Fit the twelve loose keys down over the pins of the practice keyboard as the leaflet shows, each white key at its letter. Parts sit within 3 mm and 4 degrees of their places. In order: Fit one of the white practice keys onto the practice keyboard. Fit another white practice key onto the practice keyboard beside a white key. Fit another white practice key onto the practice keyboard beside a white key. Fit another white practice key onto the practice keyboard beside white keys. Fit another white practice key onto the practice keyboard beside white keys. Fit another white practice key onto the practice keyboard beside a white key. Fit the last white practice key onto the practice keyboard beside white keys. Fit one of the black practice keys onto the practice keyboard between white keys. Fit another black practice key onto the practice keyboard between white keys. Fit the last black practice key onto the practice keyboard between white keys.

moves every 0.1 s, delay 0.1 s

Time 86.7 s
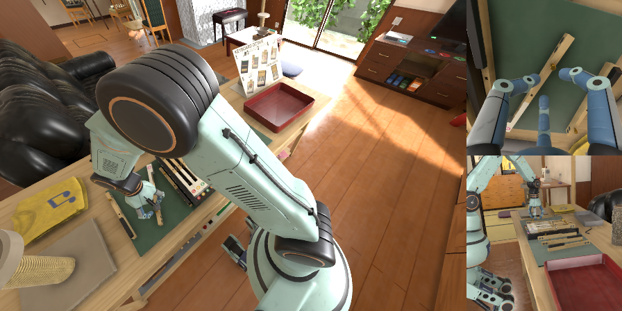C555 R421655296501600499411500454040t500485646i530517647m470517647e481529287

R500507502
R499513502
R499515502
R499512501
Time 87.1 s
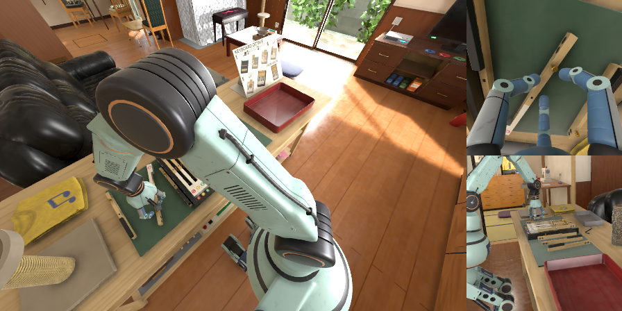C555 R421658297501600499411500454040t500485646i530517647m470517647e479531288

R500507500
hold
hold
hold
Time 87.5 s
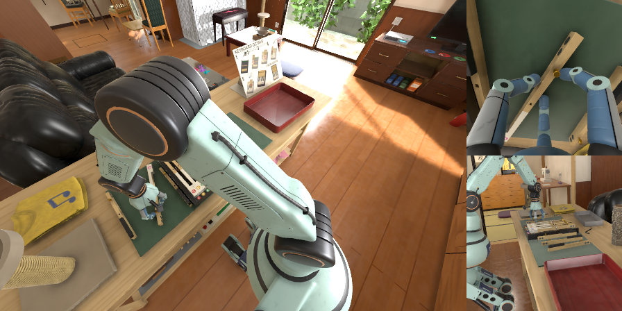C555 R421661297501600499411500455040t500485646i530517647m470517647e477533289

Rt500507500i493496500m507496500
hold
hold
Rt500506499m504498499
Rt500509498i496497499m505497498
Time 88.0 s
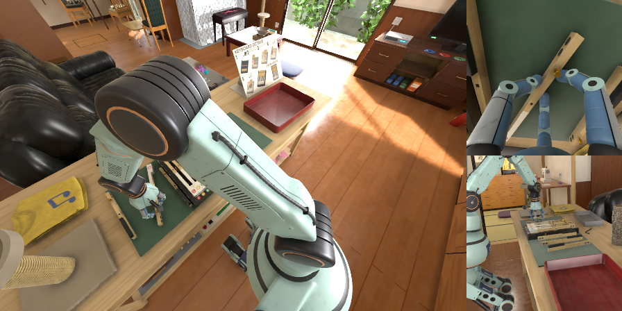C555 R421661297501600499411500455030t500489647i524515647m475515647e478533289

Rt500511497i495496499m506496498
Rt500512496i494494498m506494498
Rt500512494i494492497m506492497
Rt500512492i494489496m505490497
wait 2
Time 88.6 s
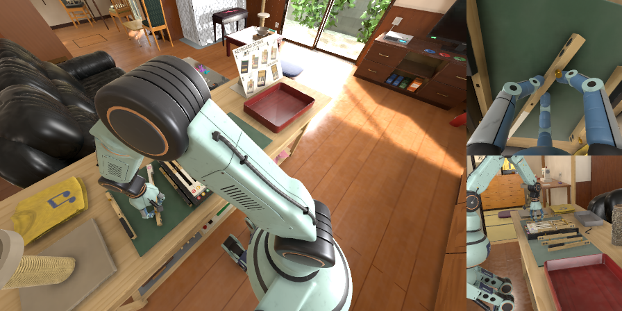C555 R421661297501600499411500455026t500492647i523515647m478515647e478533289

hold
R500486500
R501470501500501499500
R502457503500504499500
R504450508500509500500
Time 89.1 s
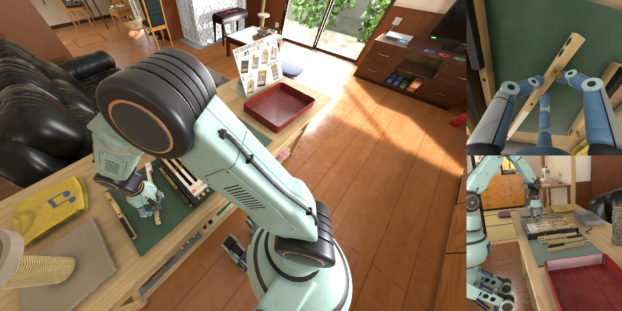C555 R421655297501600499411500455025t500491647i522514646m478514647e481529288

R510460523499523500500
R515476538499538500500
R517490543499545500500
R516498540499546500500
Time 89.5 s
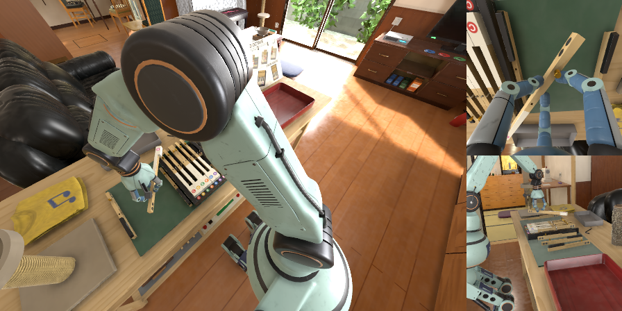C555 R425638307500600498401500489025t500491647i522514646m478514647e491522289

R515500536499546500500
R514501535499546500500
R514501535499547500500
R514500534500547501500
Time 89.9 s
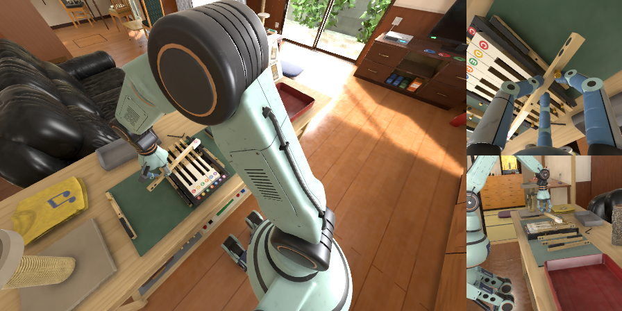C555 R431638324498600497417500556025t500491647i522514646m478514647e495522295

R514500533500546501500
R514500534500546501500
R514501535500546500500
R515500536500547500500
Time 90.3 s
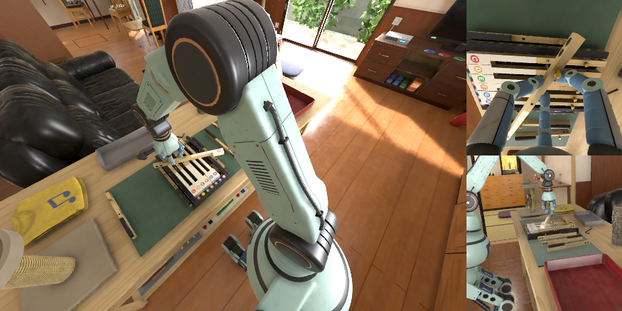C555 R437638337495600498466500594025t500491647i522514646m478514647e497522300

R516500538501547501500
R517501541501545501500
R517502543501540501500
R517505541501533500500
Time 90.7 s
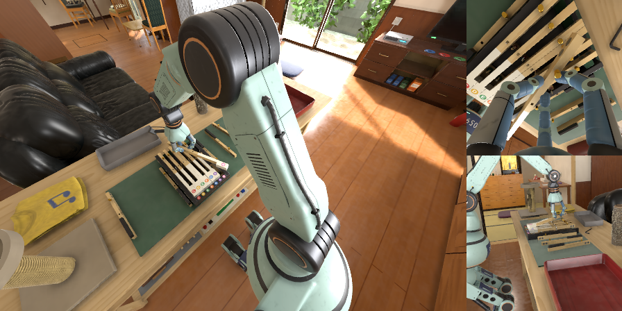C555 R444638357494600502544500590025t500491647i522514646m478514647e499525306

R512511528500519500500
R506514516
R502510506
hold
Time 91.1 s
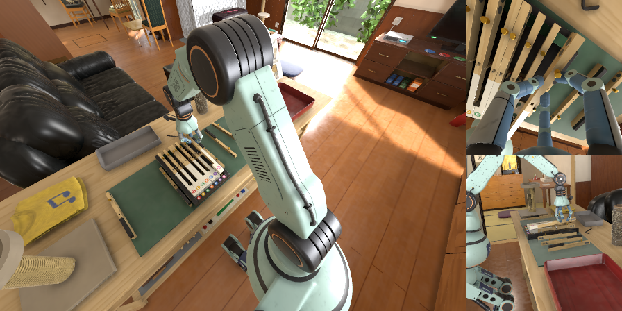C555 R449643370495600504570501571025t500491647i522514646m478514647e498529313

hold
R500499500501500500500
hold
hold
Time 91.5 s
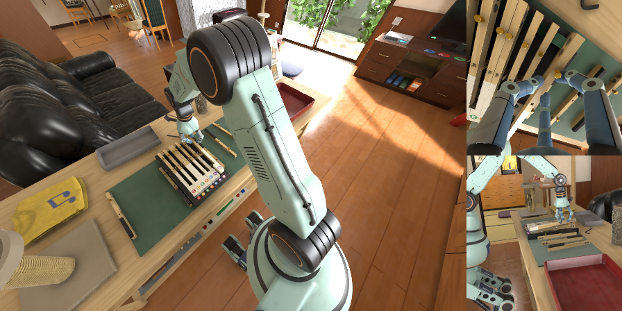C555 R449644370495600504570500572025t500491647i522514646m478514647e498529313

hold
R499502500499500499500
R499504500
R499506500500500499500
R500506499
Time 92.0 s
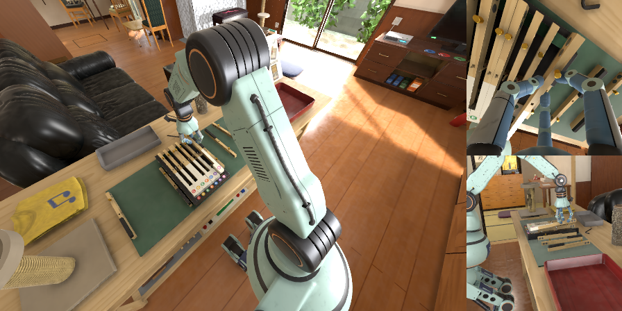C555 R449644370496600504570500572025t500491647i522514646m478514647e497530313

R500505499
R500505500
R500506500
R501506500
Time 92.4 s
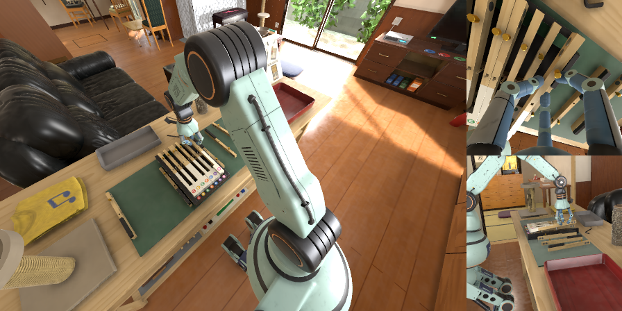C555 R449647370496600505570499572025t500491647i522514646m478514647e497531314

R501505500
R500505500
R500505500
R500504501
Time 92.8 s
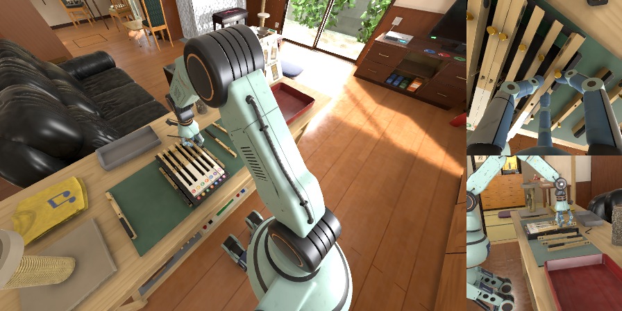C555 R449649370497600504570499572025t500491647i522514646m478514647e496532315

hold
R500500500
hold
hold
